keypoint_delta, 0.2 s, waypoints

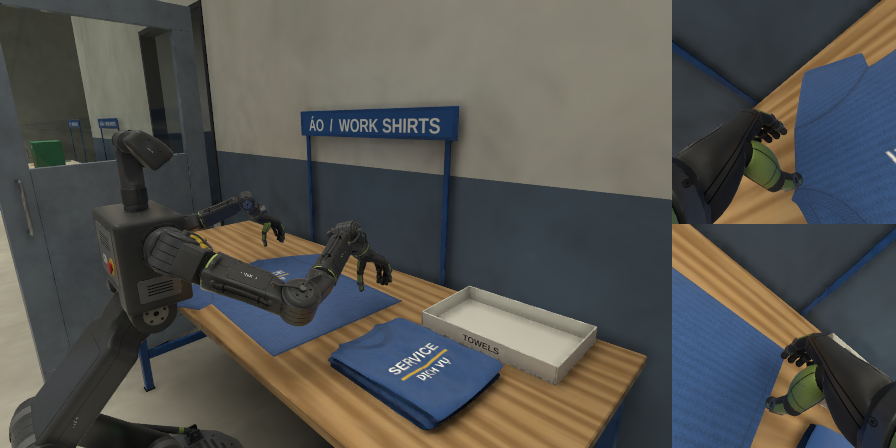R 98 531 1208, 0 100 0, 77 0 64, 65, tips 15 7 124, 21 86 126, 4 87 125, -12 88 122, -28 90 109. L -285 531 1683, 0 100 0, -76 0 -65, 66, tips 15 -6 124, 21 -86 126, 4 -88 125, -12 -87 122, -28 -90 109. Base. Camera 619, -1 26 96, 100 3 0

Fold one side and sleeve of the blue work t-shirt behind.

R501514499509500508490501492t500510500i500497500m500498500r500495500l500494500 L501514499509500509490500492t500490500i500503500m500502500r500505500l500507501 B500500500
